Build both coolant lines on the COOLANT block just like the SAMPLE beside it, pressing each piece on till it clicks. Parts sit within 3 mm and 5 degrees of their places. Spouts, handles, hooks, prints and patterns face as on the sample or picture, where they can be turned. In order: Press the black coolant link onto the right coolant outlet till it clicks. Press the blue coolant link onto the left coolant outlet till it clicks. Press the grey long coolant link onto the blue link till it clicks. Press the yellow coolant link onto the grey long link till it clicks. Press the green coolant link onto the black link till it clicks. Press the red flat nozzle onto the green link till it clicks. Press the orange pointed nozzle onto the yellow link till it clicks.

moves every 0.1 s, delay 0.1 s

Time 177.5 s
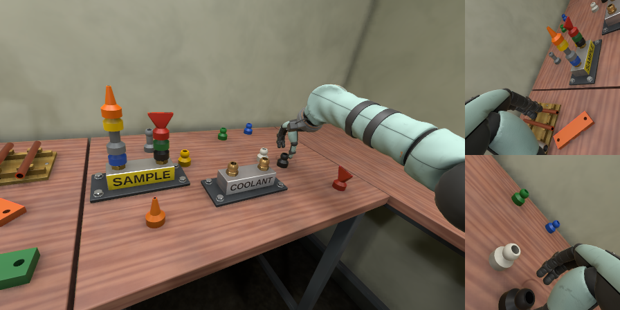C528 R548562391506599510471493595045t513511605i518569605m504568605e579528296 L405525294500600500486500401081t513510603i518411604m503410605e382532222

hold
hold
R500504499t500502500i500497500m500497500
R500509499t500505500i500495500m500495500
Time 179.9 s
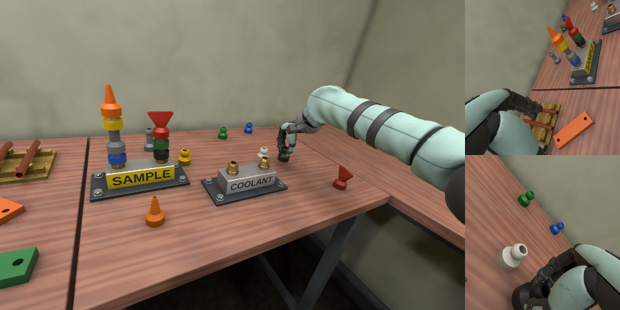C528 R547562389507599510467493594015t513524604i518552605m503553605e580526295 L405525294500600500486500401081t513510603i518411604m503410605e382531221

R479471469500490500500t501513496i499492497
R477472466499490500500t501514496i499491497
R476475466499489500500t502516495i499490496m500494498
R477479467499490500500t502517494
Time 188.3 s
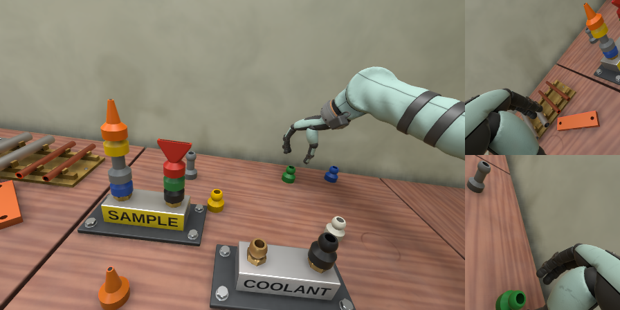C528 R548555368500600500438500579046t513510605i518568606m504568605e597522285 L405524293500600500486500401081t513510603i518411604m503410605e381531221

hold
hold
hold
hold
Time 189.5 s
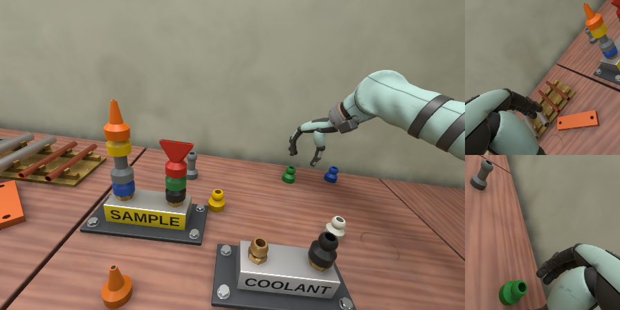C528 R554555366500600502438499579046t513510605i518568606m504568605e602523283 L405525294500600500486500401081t513510603i518411604m503410605e382531221

R533502496502500499500
R530502502502500499500
R527502508502500499500
R524502515503500500500
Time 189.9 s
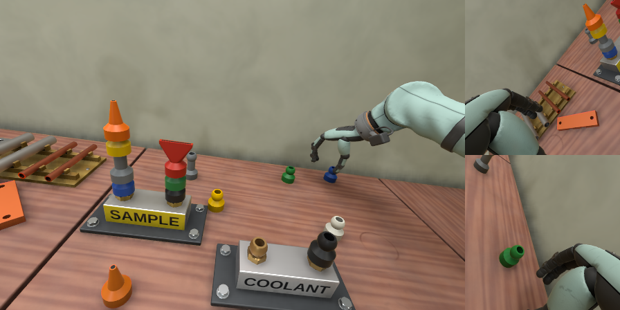C528 R568557365502600506438497579046t513510605i518568606m504568605e609526278 L405525294500600500486500401081t513510603i518411604m503410605e382531222

R521503521503501500500
R518506521503501499500
R514508517
R508507509502500499500
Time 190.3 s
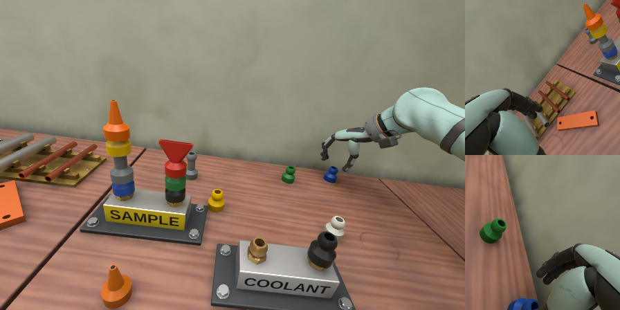C528 R578559373502600509439494579046t513510605i518568606m504568605e607528281 L405525294500600500486500401081t513510603i518411604m503410605e382531222

R503505503
R501502500
hold
hold
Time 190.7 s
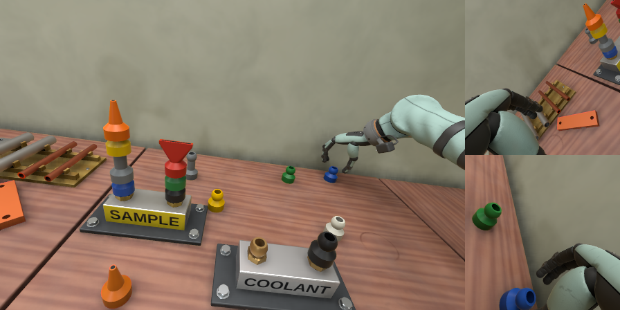C528 R580562377503599511439493579046t513510605i518568606m504568605e605530283 L405525294500600500486500401081t513510603i518411604m503410605e382531222

hold
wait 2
R499497498
hold
hold
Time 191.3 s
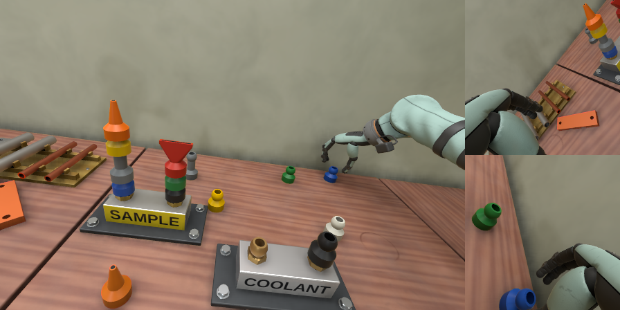C528 R580562377503599511439493579046t513510605i518568606m504568605e605530283 L405525294500600500486500401081t513510603i518411604m503410605e382531222

hold
R500504498t500505500i500495500m500495500e497499501
R500509498
R500509498t500505500i500495500m500495500
R500508498t500504500i500494500m500495500
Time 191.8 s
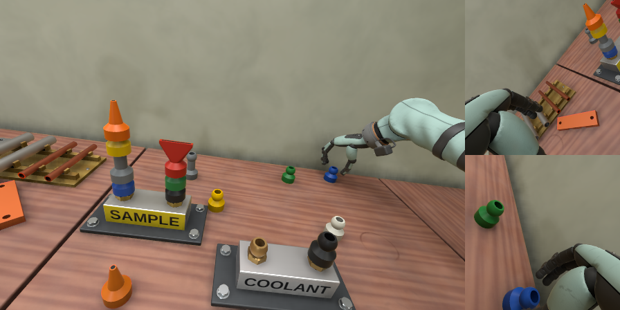C528 R580564377503599511439493579040t513513605i518565606m504565605e606530282 L405525294500600500486500401081t513510603i518411604m503410605e382531222

R500506498t500504500i500494500m500495500
R500503498t500504500i500494500m500495500
R500500498t500505500i500494500m500495500
Rt500505500i500494500m500495500
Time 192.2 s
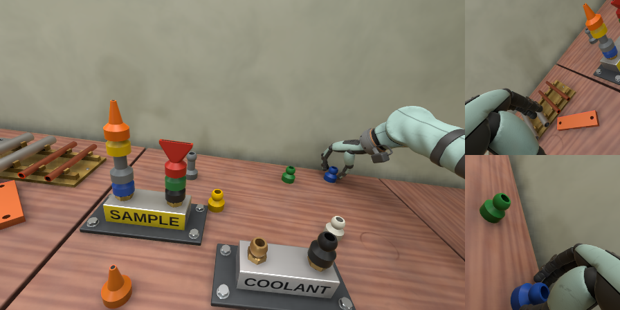C528 R580568376503599511439493579029t513517605i518558606m504560605e606531282 L405525294500600500486500401081t513510603i518411604m503410605e382531222

R499499499t500505500i500494500m500495500
Rt500505500i500494500m500495500
Rt500505500i500494500m500495500
R500498498t499500500i500499500m500494500
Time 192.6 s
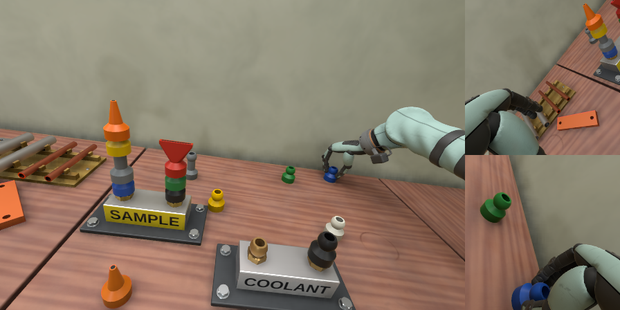C528 R580568376503599511439493579018t513522605i518552606m504554606e606531282 L405525294500600500486500401081t513510603i518411604m503410605e382531222

Rt500505498i500496498m500499499
Rt501512496i500492497m500498498
Rt502520494i499489496m500497497
Ri499489496m500495498
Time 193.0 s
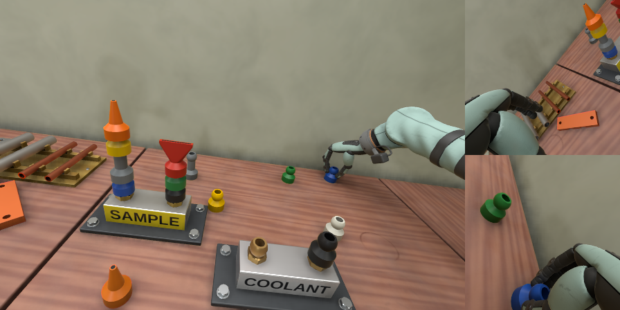C528 R580568376503599511439493579016t513522605i518550605m504552605e607531282 L405525294500600500486500401081t513510603i518411604m503410605e382531222

R500497498
R499491498m500494498
R497484496501499500500
R489479485501495500500
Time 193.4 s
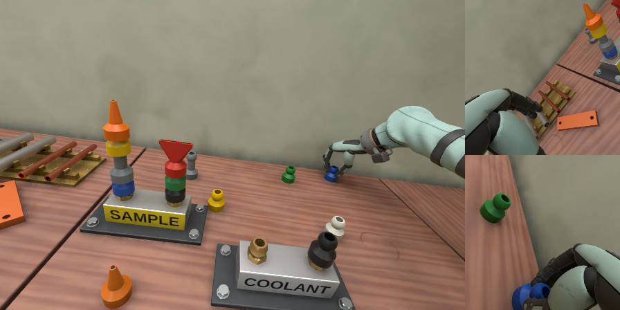C528 R580567376503599511439493579014t513524604i518550605m504553605e606530282 L405525294500600500486500401081t513510603i518411604m503410605e382531222

R480478473500492500500
R473480464500491500500
R468485459500490501500
R466489457499489500500
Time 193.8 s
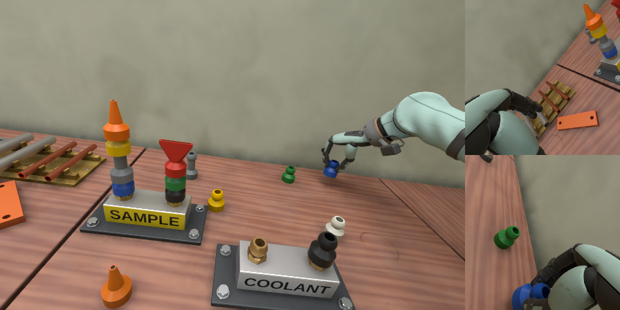C528 R572559367502599512431493572014t513524604i517550605m503552605e611528277 L405525294500600500486500401081t513510603i518411604m503410605e382531222

R466489456499489500500
R466489456499489501500
R466489457499489501500
R466490457499489500500
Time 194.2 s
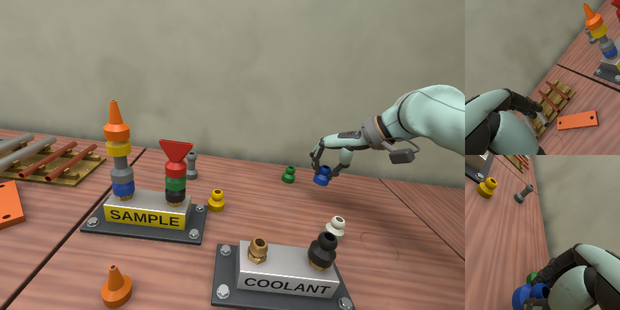C528 R557555348500599513420492560014t513524604i517550605m503552605e617527270 L405525294500600500486500401081t513510603i518411604m503410605e382531222

R466490456499489500500e500495497
R465490456499489500500e498493499
R465489457499489501500
R466490457499489501500
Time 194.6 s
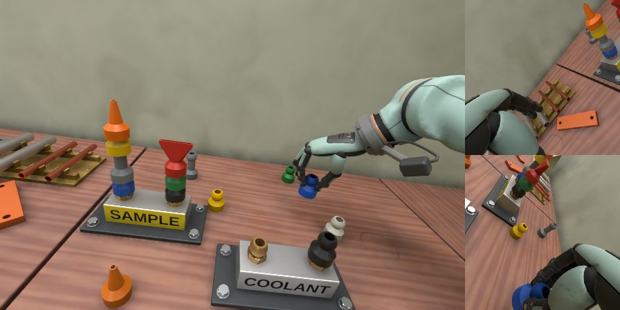C528 R542551330499599512412493547014t513524604i517550605m503552605e618525268 L405525294500600500486500401081t513510603i518411604m503410605e382531222

R466490457499489500500
R467490457499490500500
R468492459499490501500
R472495465500491501500
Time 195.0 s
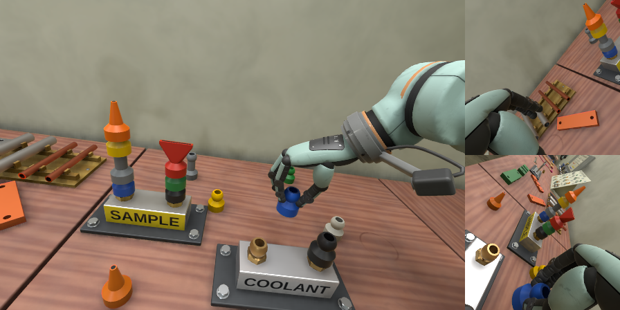C528 R527547311497599512406493532014t513524604i517550605m503552605e615522269 L405525294500600500486500401081t513510603i518411604m503410605e382532222

R478499472500493500500
R486503481499495500500
R493504490499497501500e496497502
R498503495
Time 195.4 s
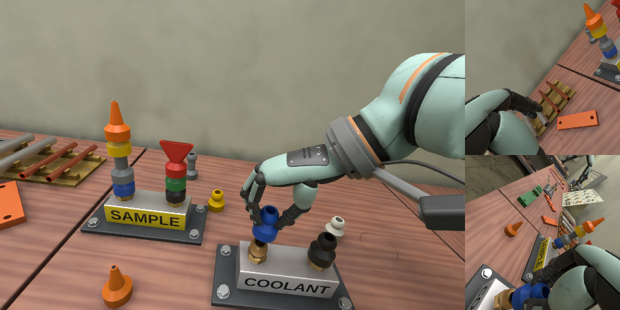C528 R518547300496599511403493522014t513524604i517550605m503552605e612520272 L405525294500600500486500401081t513510603i518411604m503410605e382532222

hold
R501498499
hold
hold
